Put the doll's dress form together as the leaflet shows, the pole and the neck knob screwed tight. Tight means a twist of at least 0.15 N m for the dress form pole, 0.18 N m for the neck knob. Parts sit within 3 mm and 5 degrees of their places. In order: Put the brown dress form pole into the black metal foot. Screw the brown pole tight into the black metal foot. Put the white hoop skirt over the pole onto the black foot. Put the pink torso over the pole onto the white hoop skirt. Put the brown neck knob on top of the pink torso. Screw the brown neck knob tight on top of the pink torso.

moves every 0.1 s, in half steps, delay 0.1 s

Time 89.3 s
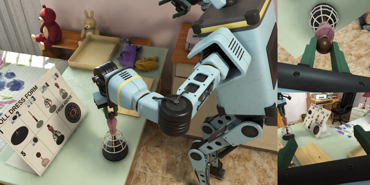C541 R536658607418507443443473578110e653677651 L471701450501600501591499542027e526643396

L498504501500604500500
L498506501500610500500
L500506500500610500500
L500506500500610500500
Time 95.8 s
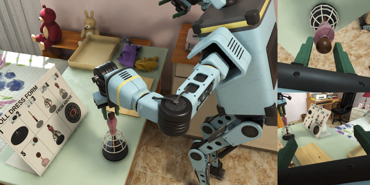C541 R536658607418507443443473578110e653677651 L471701450501600501590499544040e526644396

L500500500500502500494
L500500500500502500494
L500500500500500500494
L500500500500500500494
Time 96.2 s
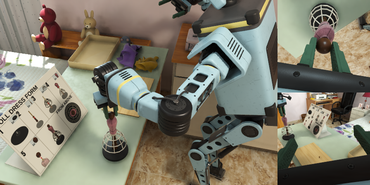C541 R536658607418507443443473578110e653677651 L471701450501600501590499543028e526644396

L500500500500508500500
L500502500500546500494
L500504500500586500500
L500504500500604500500
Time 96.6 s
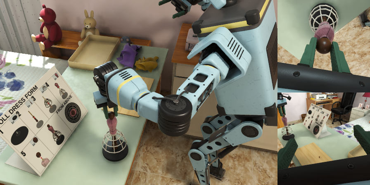C541 R536658607418507443443473578110e653677651 L471701450501600501596499530027e526644396

L500506500500608500500
L500506500500608500500
L500506500500608500500
L500506500500610500500
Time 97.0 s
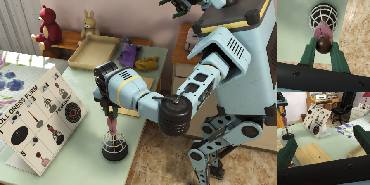C541 R536658607418507443443473578110e653677651 L471701450500600501588500452027e526643396

L500506500500610500500
L500506500500608500500
L500506500500610500500
L500506500500610500500
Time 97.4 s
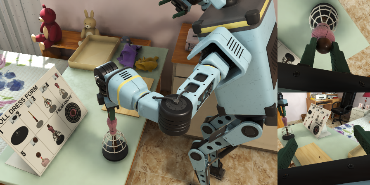C541 R536658607418507443443473578110e653677651 L471701450500600501524501403027e526643396

L500506500500608500500
L500506500500608500500
L500506500500608500500
L499506498500610500500
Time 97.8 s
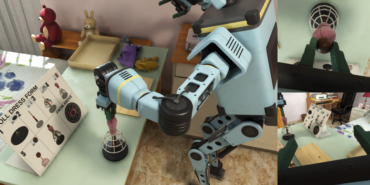C541 R536658607418507443443473578110e653677651 L471701450500600501444501417027e526643396

L499506498500610500500
L500506500500610500500
L500506500500608500500
Re500498500 L500506500500608500500e500510500
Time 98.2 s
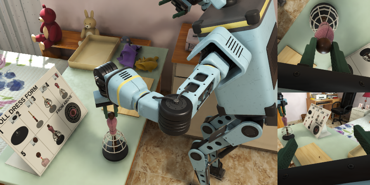C541 R536658607418507443443473578110e653677651 L471701450501600501401501486027e526643396

L500506500500608500500
L500506500498622501500
L500506500500618500500
L500506500500610500500
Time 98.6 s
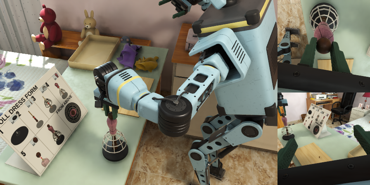C541 R536658607418507443443473578110e653677651 L471701450501600501422500562027e526644396

L500506500500608500500
L499506498500610500500
L499506498500610500500
L500506500500610500500
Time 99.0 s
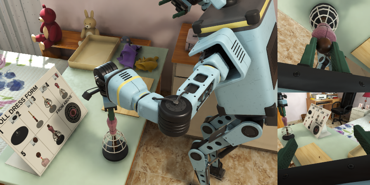C541 R536658607418507443443473578110e653677651 L471701450501600501493499600027e526644396

L500506500500600500515
L500506500500564500513
hold
hold
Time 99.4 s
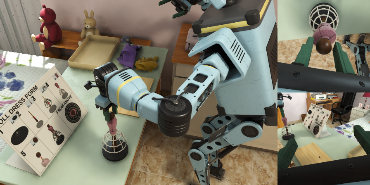C541 R536658607418507443443473578110e653677651 L471702450501600501558499582040e526644396

hold
hold
L500500500500454500500
L500500500500408500500
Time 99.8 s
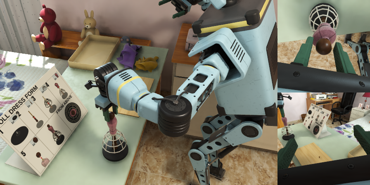C541 R536658607418507443443473578110e653677652 L471702450501600501555499584040e526644396

L500498500500394500500
L500498500500392500500
L500500500500390500500
L500502500500392500500
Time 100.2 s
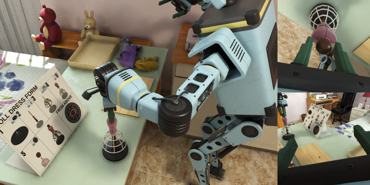C541 R536658607418507443443473578110e653677651 L471702450501600501477499597040e526644396

L500500500500392500500
L500498500500392500500
L500500500500392500500
L500500500500392500500
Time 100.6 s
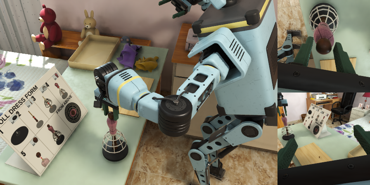C541 R536658607418507443443473578110e653677651 L471701450500600501413500549040e526644396

L500500500500392500500
L500500500500390500500
L500500500500392500500
L500500500502392499500
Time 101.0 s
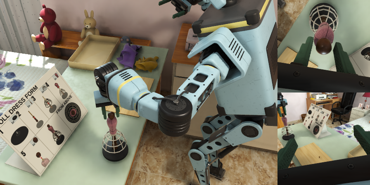C541 R536658607418507443443473578110e653677651 L471702450500600501402500479040e526644396

L500500500502392499500
L500498500500392500500
L500498500500392500500
L500500500500392500500
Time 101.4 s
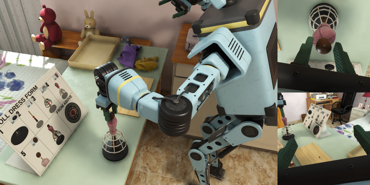C541 R536658607418507443443473578110e653677651 L471701450500600501458501409040e526644396

L500500500500392500500
L500500500502394499500
L500500500502392499500
L500500500500390500500
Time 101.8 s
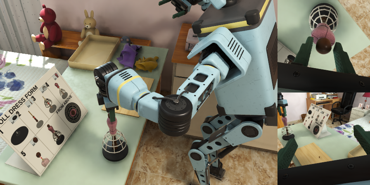C541 R536658607418507443443473578110e653677651 L471701450501600501538501408040e526643396

L500500500500392500500
L498500501500392500500
L500498500500390500500
L500500500500392500500
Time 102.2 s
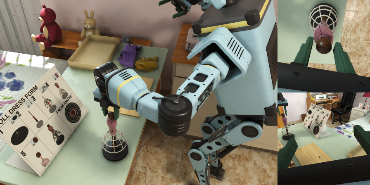C541 R536658607418507443443473578110e653677651 L471701450500600501594500466040e526643396

L500500500500392500500
L500500500500398500500
L500500500500436500500
hold
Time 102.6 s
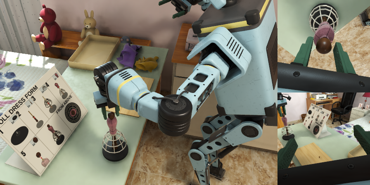C541 R536658607418507443443473578110e653677651 L471701450500600501592499540040e526643396

hold
L500500500500500500494
hold
L500500500500500500494
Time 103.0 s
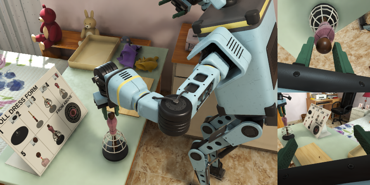C541 R536658607418507443443473578110e653677651 L471701450500600501590499544034e526643396

L500500500500500500494
L500500500500500500494
L500500500500502500494
hold
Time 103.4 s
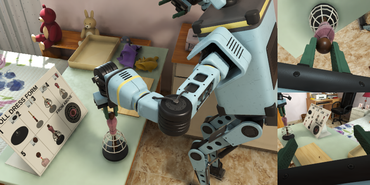C541 R536658607418507443443473578110e653677651 L471701450500600501590499544028e526643396

L500500500500500500494
L500500500500506500500
L500502500500546500500
L500502500500586500500
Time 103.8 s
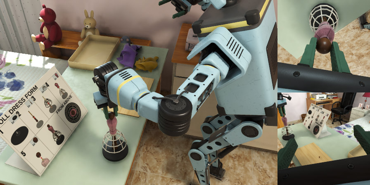C541 R536658607418507443443473578110e653677651 L471701450500600501593499537027e526643396

L500504500500604500500
L500504500500608500500
L500504500500608500500
L500504500500610500500
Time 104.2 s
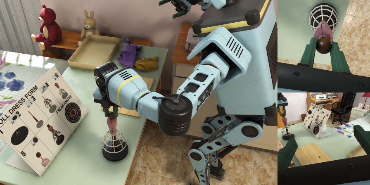C541 R536658607418507443443473578110e653677651 L471701450500600501592500461027e526643396

L500504500500608500500
L500504500500608500500
L500504500500608500500
L500504500500610500500
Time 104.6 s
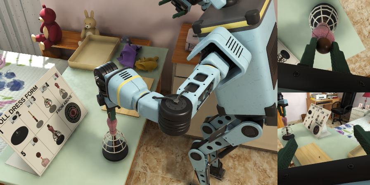C541 R536658607418507443443473578110e653677651 L471701450500600501534501406027e526643396

L500504500500610500500
Re500500500 L500504500500610500500e498510501
L500504500500608500500
L500504500500620500500
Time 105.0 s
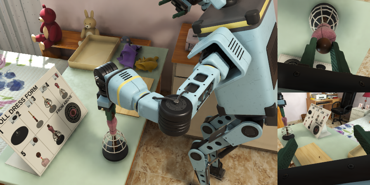C541 R536658607418507443443473578110e653677651 L471701450500600501457501410027e526644396

L500504500500614500500
L500504500500608500500
L500504500500608500500
L500504500500610500500
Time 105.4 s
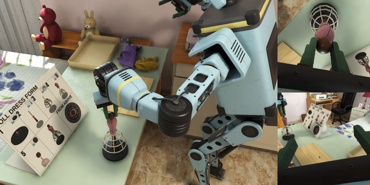C541 R536658607418507443443473578110e653677652 L471701450501600501403501475027e526644396

L500504500500608500500
L500504500500608500500
L500504500500610500500
L500504500500608500500
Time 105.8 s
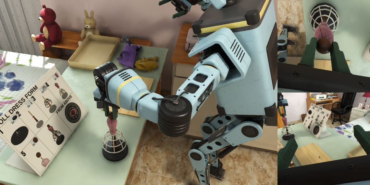C541 R536658607418507443443473578110e653677652 L471701450501600501416500554027e526644396

L500504500501608502500
L500504500501610502500
L500504500500610500500
L500504500500610500500
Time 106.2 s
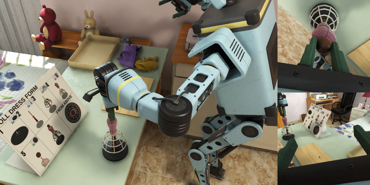C541 R536658607418507443443473578110e653677652 L471701450501600501483499599027e526644396

L500504500500608500500
L500504500500600500514
L500504500500562500513
hold
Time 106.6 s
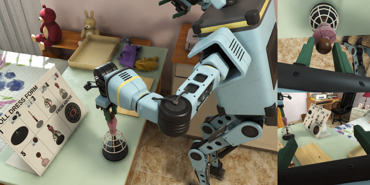C541 R536658607418507443443473578110e653677652 L471702450501600501556499583041e526644396

hold
L500500500500500500500
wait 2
L500500500500454500500
L500500500500408500500
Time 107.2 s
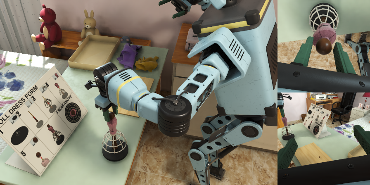C541 R536658607418507443443473578110e653677652 L471702450501600501559499581040e526644396

L500500500500394500500
L500500500500390500500
L500500500500392500500
L500500500500392500500
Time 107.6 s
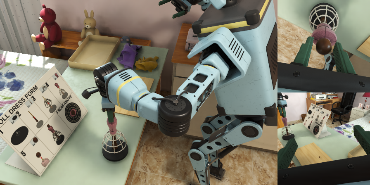C541 R536658607418507443443473578110e653677652 L471702450501600501487499599040e526644396

L500500500500392500500
L500500500500390500500
L500500500500392500500
L500498500500392500500
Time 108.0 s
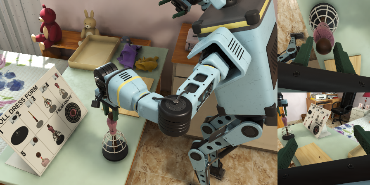C541 R536658607418507443443473578110e653677652 L471702450500600501418500558040e526644396

L500498500499392498500
L500500500499392498500
L500502500500392500500
L500500500500392500500
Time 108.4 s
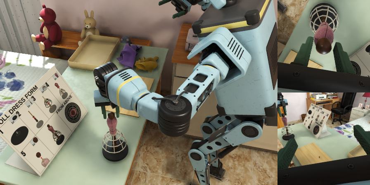C541 R536658607418507443443473578110e653677652 L471702450501600500402501479040e526644396

L500498500500392500500
L500500500500392500500
L500500500500392500500
L500500500500390500500
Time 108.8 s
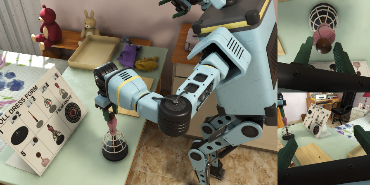C541 R536658607418507443443473578110e653677652 L471702450501600500449501414040e526644396

L500500500500392500500
L500500500500392500500
L500500500500392500500
L500500500500392500500
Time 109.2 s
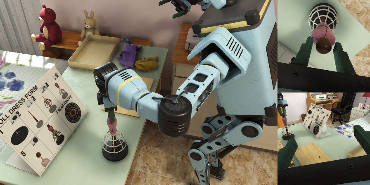C541 R536658607418507443443473578110e653677652 L471702450501600500530500404040e526644396

L500500500500392500500
L500500500500394500500
L500500500500392500500
L500500500500390500500
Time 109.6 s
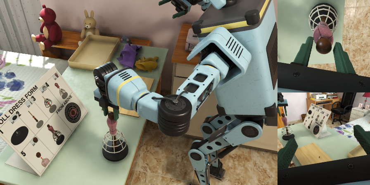C541 R536658607418507443443473578110e653677652 L471702450501600500590499456040e526644396

L500500500500394500500
L500498500500400500500
L500498500500438500500
L500500500
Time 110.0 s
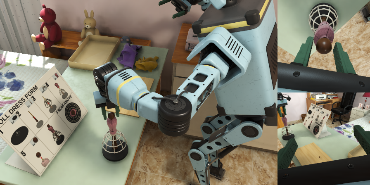C541 R536658607418507443443473578110e653677652 L471701450501600501594499534040e526644396

L500502500500496500500
L500500500500500500494
hold
L498500501500500500494
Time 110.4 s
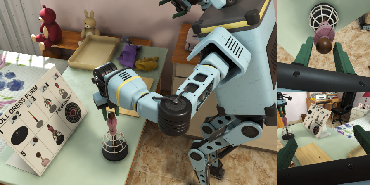C541 R536658607418507443443473578110e653677652 L471702450501600501590499544034e526644396

hold
L500500500500500500494
hold
L500500500500508500500
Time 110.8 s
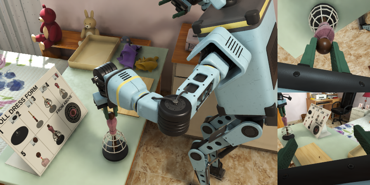C541 R536658607418507443443473578110e653677652 L471702450501600501590499544027e526644396

L500502500500546500500
L500502500501588502494
L500504500501606502500
L499504498500608500500
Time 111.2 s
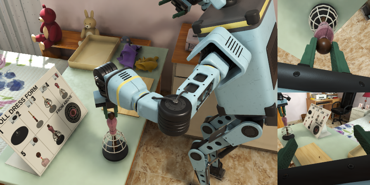C541 R536658607418507443443473578110e653677652 L471702450501600501599499511027e526643396

L499504498500608500500
Re500498500 L500506500500608500500e500508500
L500506500500610500500
L497504500500616500500
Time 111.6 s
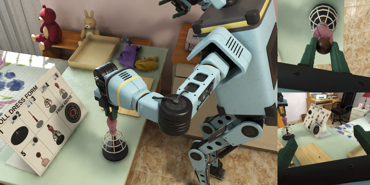C541 R536658607418507443443473578110e653676652 L471702450501600501578500437027e526644396

L499506498500612500500
L500506500500608500500
L498504501500608500500
L497504500500608500500
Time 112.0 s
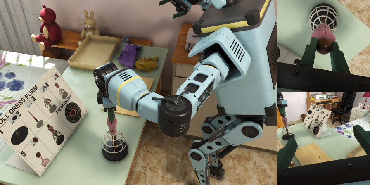C541 R536658607418507443443473578110e653676652 L472702450501600501503501400027e526644396

L499504498501608502500
L498504501501608502500
L498504501500608500500
L498504501500608500500
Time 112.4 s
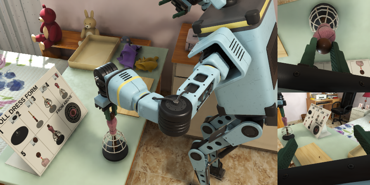C541 R536658607418507443443473578110e653676652 L471702450501600501436501423027e526644396

L500504500500610500500
L500504500500610500500
L498504501500608500500
L498504501500608500500
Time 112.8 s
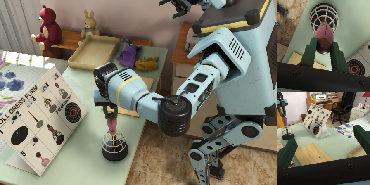C541 R536658607418507443443473578110e653676652 L471702450501600501400501506027e526644396

L500504500500608500500
L500504500500608500500
L500504500500610500500
L500504500500610500500
